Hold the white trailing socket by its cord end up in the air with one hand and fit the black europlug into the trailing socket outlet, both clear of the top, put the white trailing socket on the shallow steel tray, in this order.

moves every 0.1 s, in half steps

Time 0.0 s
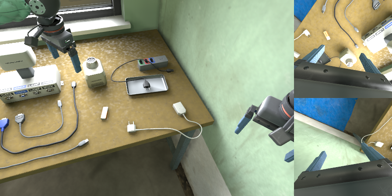C551 R572604298501600500419500559110e574571173 L430610375500600500419500559110e313574356

R503504499500500500460 L503502499500500500460
R498506510502504501460 L506504505500504500460
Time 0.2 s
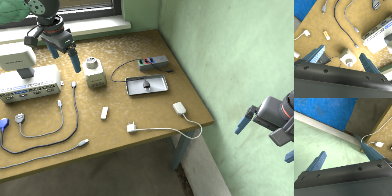C551 R572604298501600500420500559110e573571172 L430610375500600500420500560108e312574356

R495510520502512501460 L518508508500510500460
R489518539503526503460 L536512517499522502460
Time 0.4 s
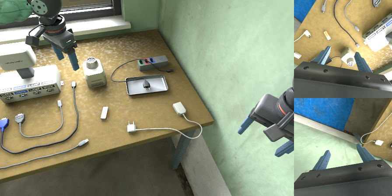C551 R571605301500600501424499564071e573571174 L432611376500600500423500564065e314574356

R479528559506542505474 L552518526499536502460
R472534575508554506500 L564522534498546499468
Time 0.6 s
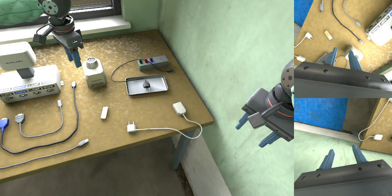C551 R568608308499600504436496577056e572572178 L438613379500600500433500574027e319575357

R464538587509562509500 L574526539498554499500
R461542590509562509500 L581530544498560499500e546508506
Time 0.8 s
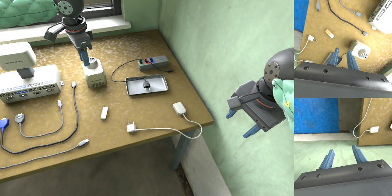C551 R564612317497600507456492589056e571574185 L446615383500600498450501587025e327576358

R464546587508560510500e477500578 L585536544499562497500
R466548583510560511500 L587536545501564498500
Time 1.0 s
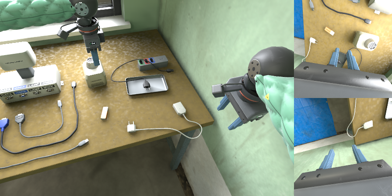C551 R561615324495599510471489595056e569576192 L452618387500600498466502594025e336576359

R466550583509560513500 L587540545501566498500
R463558584507562514500 L584542543499562497500
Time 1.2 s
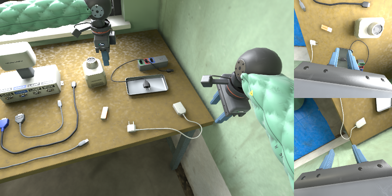C551 R556621335493599515500485599056e568578198 L464622393500600497496503600025e345578359

R462564591508570517500 L579544543499560497500
R463574589509574519500 L574546541502560496500e550516497
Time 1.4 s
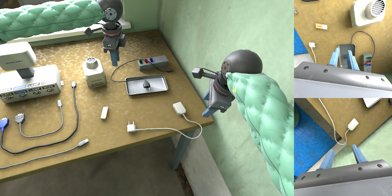C551 R552626343492598518520484597056e565582205 L470626396500600496512504599025e355581359

R465576585507574523500 L574548539502562496500e554516494
R467580575506572525500 L573550538499562497500e555522490
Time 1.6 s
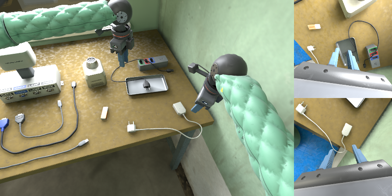C551 R547636354489596524553485584056e562586212 L479632401501600496540504592025e364582358

R471586568506574525500 L571554537499564497500e561526488
R477582558504570524500 L567554536500566496500e554522488
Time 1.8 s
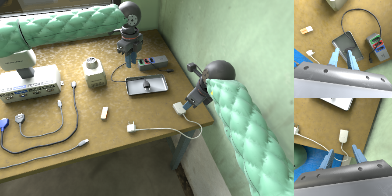C551 R544645361487595529575490566056e560591216 L486637405501600495561504579025e374585356

R482576544502560523500 L560560532502564496500
R489552533502546519500 L555556530502564496500
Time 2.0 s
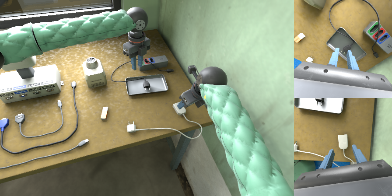C551 R542652365486594532587497549056e558596220 L492643409501600494578503563025e382588354

R495538515503528512500 L546556524501564494500
R498522508502516505500e489494519 L539554520500558496500
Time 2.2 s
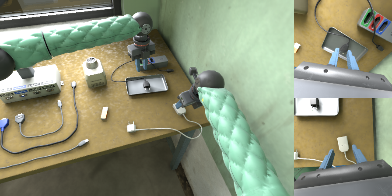C551 R541655366485593534591500541056e557598220 L497648411501600493590502543025e390591351

R501512503501506503500e490486522 L527548517502546496500
L521534512502534496500
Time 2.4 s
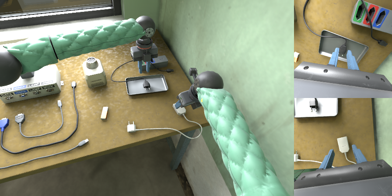C551 R541655367485593534592500540056e557598221 L499652412501600493595501531025e395594349

L512526508501524498500
R502504501 L507516503500514500500
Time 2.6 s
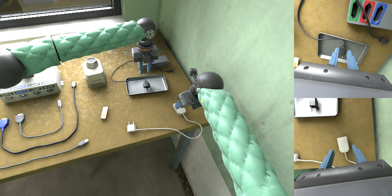C551 R541655366485593535592500540056e557598220 L500655413501600493598500521025e397595348

hold
L504504500
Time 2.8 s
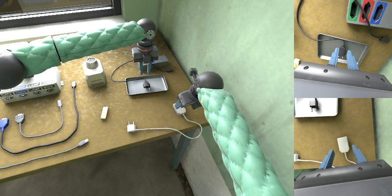C551 R541655367485593535592500540056e557598221 L500655413501600493598500520025e398595348

hold
hold
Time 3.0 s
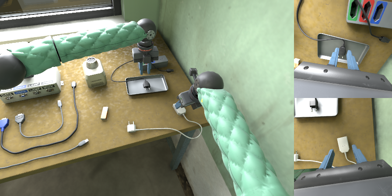C551 R541655367485593535592500540056e557598221 L500655413501600493598500520025e398595348

hold
hold
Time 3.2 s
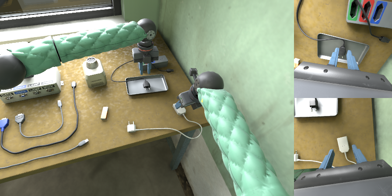C551 R541655367485593535592500540056e557598220 L500655413501600493598500520025e398595348

R504508502 L505508503
R506510501 L507508503
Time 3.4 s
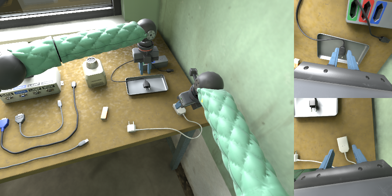C551 R541655367485593535592500540056e557598221 L501655413501600493598500520025e398595347

hold
hold
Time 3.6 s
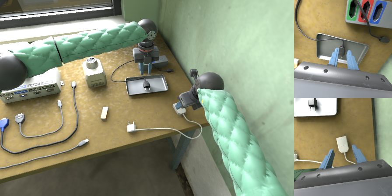C551 R542656367485593535592500540056e557599221 L501655413501600493598500520025e399596347

hold
R501512503 L501510503
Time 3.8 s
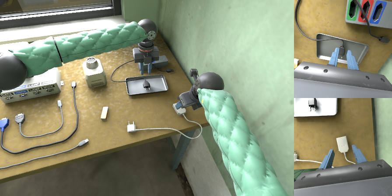C551 R542656367485593535592500540056e557598221 L501655413501600493598500520025e399596347

R501522503 L501520503
R502540501 L502532501
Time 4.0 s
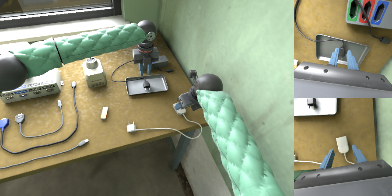C551 R542658367485593535592500540056e557599221 L501657413501600493598500520025e399596347

R502552501 L502540501500502500500
R502552501 L504544502
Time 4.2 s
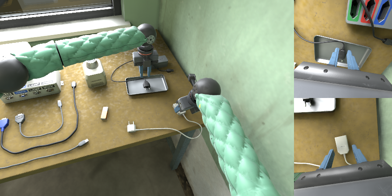C551 R542664367485593535592500540056e556602221 L501661413502600493598500519025e399598347

R501542503498500499500 L504544502e477512507
R502526501 L502536501
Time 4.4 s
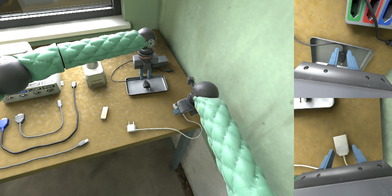C551 R542667367485593534592500540056e555604222 L501665413502600493598500519025e400600346

R500516500500500500500 L501526503
R503508499 L502516501
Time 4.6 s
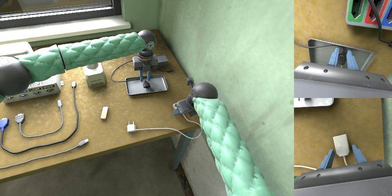C551 R541668367485593534592500540056e555605222 L501668414502600493598500519025e400601346

L503512499
hold
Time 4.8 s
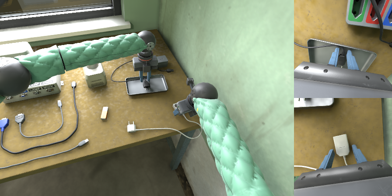C551 R541668367485593534592500540056e555605222 L501668413502600493598500519025e400602346

hold
L504504502
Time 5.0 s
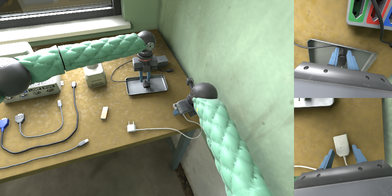C551 R541668367485593534592500540056e555605222 L500668413502600493598500519025e400602346

hold
hold
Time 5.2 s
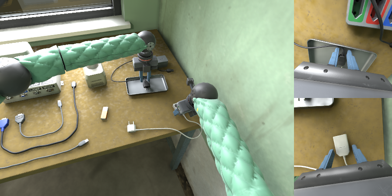C551 R541668367485593534592500540056e555605222 L501668413502600493598500519025e400602346

hold
R502504501500500500460 L502504501500500500475
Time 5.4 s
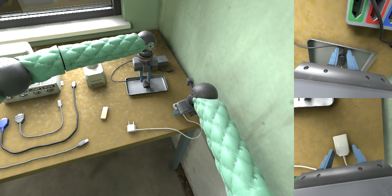C551 R541668367485593534592500540056e555605222 L501668413502600493598500519025e400602346

R502504501500500500460
R502504501500500500460
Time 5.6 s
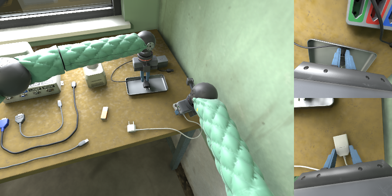C551 R541668367486593534592500540039e555605222 L501668413502600493598500519007e400602346

R502506501500500500460
hold
